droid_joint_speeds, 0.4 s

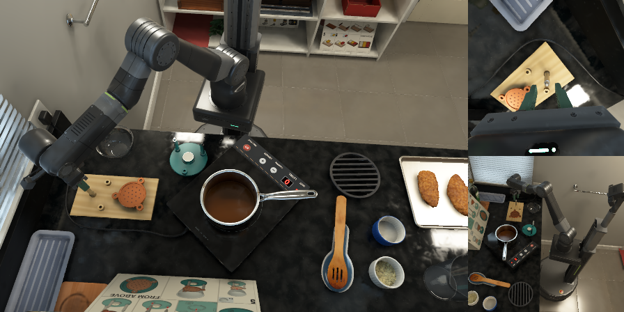R joints 24 51 50 0 80 1, 623 -327 119, 0 0 -100, -42 -91 0, 36. Torso joints 478. Base. Camera 868 199 1010, -45 -9 -89, -24 97 3

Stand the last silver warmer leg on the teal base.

[0.01, 0.03, 0.04, 0.00, -0.07, -0.01, 0.67, 0.000, 0.000, 0.000, 0.000]
